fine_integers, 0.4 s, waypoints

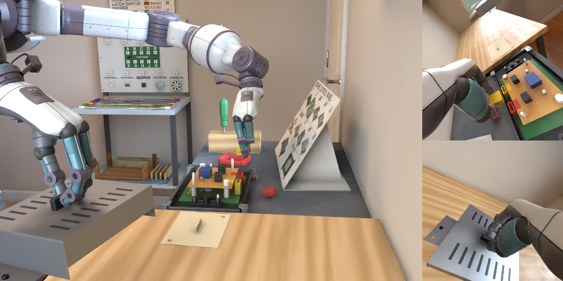R 580 -578 203, 7 -1 -100, 94 -34 7, 4, tips 21 48 153, 34 71 154, 8 73 154. L 790 66 93, 7 0 -100, -3 100 0, 9, tips 21 -37 153, 23 -79 155, 9 -55 79. Base. Camera 910 -1203 448, -16 95 -25, 99 16 -2
58040,-57826,20281,25358,17749,759,390,2126,4779,15317,3385,7141,15384,795,7277,15402,79027,6605,9251,-464,30734,28,946,2081,-3703,15278,2324,-7906,15458,876,-5472,7915,0,0,0

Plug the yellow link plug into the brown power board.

58033,-57825,20350,25356,17752,776,0,2426,7579,14117,3062,5462,14689,741,6071,14869,77347,970,5822,-73,31374,61,0,2328,-5855,14606,2645,-5747,14764,876,-5474,7904,3,-2,0
